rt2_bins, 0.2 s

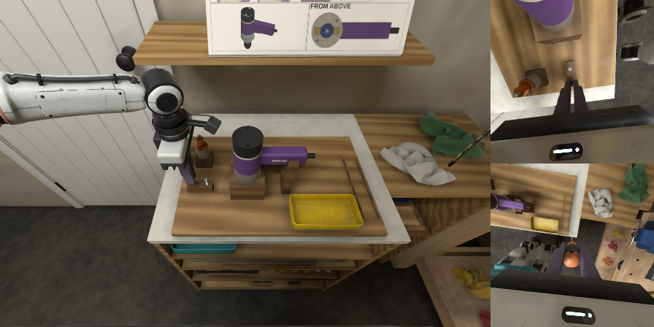R 403 -373 391, 0 0 -100, 0 -100 0, 33. L 478 145 77, 0 0 -100, -100 0 0, 8. Base. Head 0 52. Camera 145 0 562, 62 0 -79, 0 -100 0

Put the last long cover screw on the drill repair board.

0 128 128 128 128 128 128 255 128 128 125 128 128 128 255 128 128 128 128 128
